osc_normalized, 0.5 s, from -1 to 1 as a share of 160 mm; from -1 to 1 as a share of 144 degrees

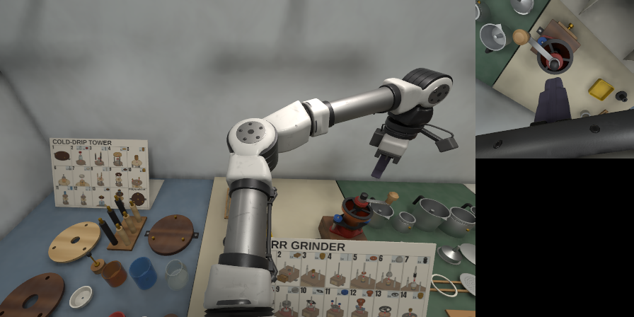R 695 -338 1118, 1 0 -100, -81 59 0, 0. Base. Camera 256 6 1475, 80 5 -60, 6 -100 0

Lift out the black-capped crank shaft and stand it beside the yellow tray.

[0.010, 0.003, -0.332, 0.000, 0.000, 0.000, 0.22, 0.000, 0.000, 0.000]
